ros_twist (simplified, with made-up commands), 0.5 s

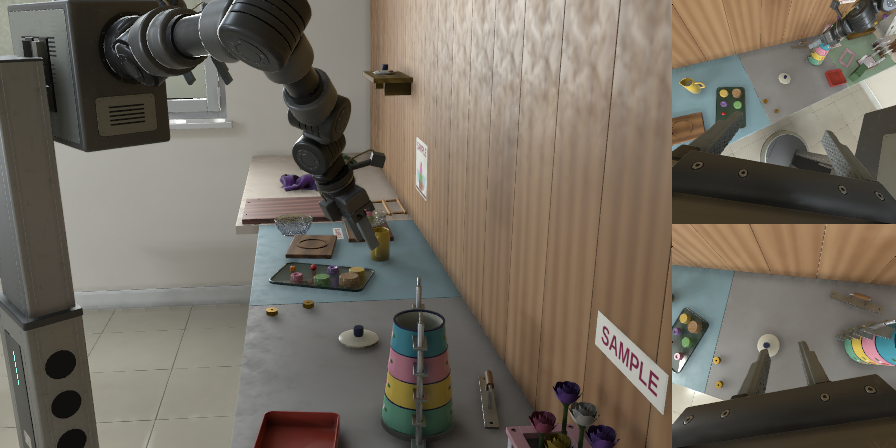R 337 -522 264, 48 -4 -88, -21 -97 -7, 40. L 322 -10 532, 11 -61 -78, -96 -27 8, 110. Base. Camera -499 -1435 659, 62 74 -28, 76 -65 -2

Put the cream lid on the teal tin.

right_twist: {linear: {x: 0.058, y: 0.156, z: -0.137}, angular: {x: -0.07, y: 0.05, z: -0.11}}
right_gripper: {position: 0.040}
left_twist: {linear: {x: 0.000, y: 0.000, z: 0.000}, angular: {x: 0.00, y: 0.00, z: 0.00}}
left_gripper: {position: 0.110}
cmd_vel: {linear: {x: 0.000, y: 0.000}, angular: {z: 0.000}}
